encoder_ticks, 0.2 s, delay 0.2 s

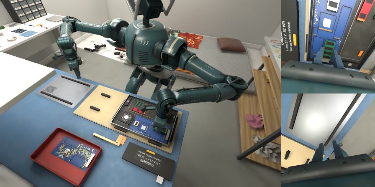R joints 105 58 -96 117 -80 92 -91, 401 -238 91, 1 0 -100, -51 -86 -1, 30. L joints 84 79 -81 120 90 -93 -34, 367 351 45, 0 1 -100, -97 -26 -1, 29. Torso joints 245. Base. Camera 688 481 637, -54 -42 -73, -62 78 0
3243,2711,951,3376,1132,3092,1012,30,3009,2951,1121,3416,3074,985,1660,29,245,0,0,2048

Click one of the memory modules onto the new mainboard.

3243,2711,951,3376,1132,3092,1012,30,2997,2951,1115,3417,3063,1000,1661,0,245,0,0,2048
